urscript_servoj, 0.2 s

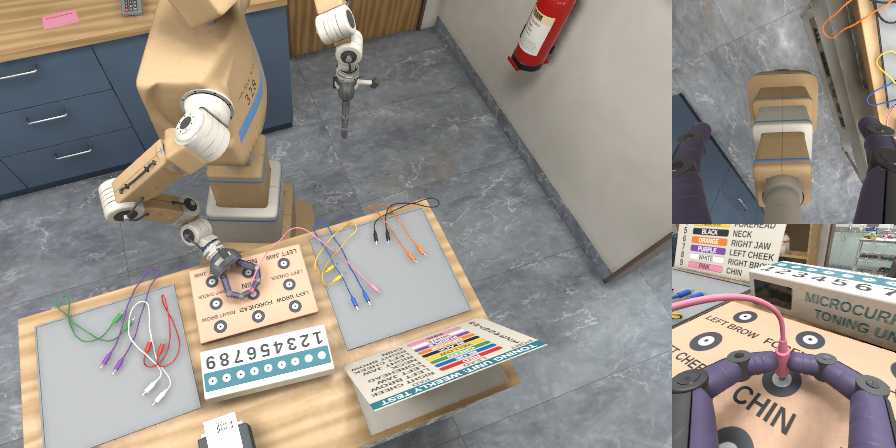R joints -57 15 -19 102 68 12 130, 103 -489 52, 71 -66 -24, -69 -73 -2, 5, tips 0 -12 130, 0 10 131. L joints 117 -15 -104 77 -76 30 -88, 346 -18 266, 0 0 -100, 0 -100 0, 126, tips 0 75 146, 0 -74 147. Torso joints 611. Base. Camera 293 -951 1310, 3 48 -88, 100 1 3
servoj([-0.9966, 0.2602, -0.3287, 1.7751, 1.1942, 0.2138, 2.2759]) # right
rq_move(244) # right
set_thumb([0.000, -0.012, 0.130]) # right
set_index([0.000, 0.010, 0.131]) # right
servoj([2.0419, -0.2604, -1.8097, 1.3406, -1.3181, 0.5201, -1.5284]) # left
rq_move(0) # left
set_thumb([0.000, 0.075, 0.146]) # left
set_index([0.000, -0.074, 0.147]) # left
set_torso([0.611])
set_base([0.000, 0.000, 0.0000])

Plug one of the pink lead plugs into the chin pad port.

servoj([-0.9933, 0.2590, -0.3291, 1.7723, 1.1919, 0.2117, 2.2748]) # right
rq_move(255) # right
set_thumb([0.000, -0.003, 0.125]) # right
set_index([0.000, -0.005, 0.120]) # right
servoj([2.0423, -0.2619, -1.8103, 1.3385, -1.3182, 0.5212, -1.5293]) # left
set_base([0.000, 0.000, -0.0003])
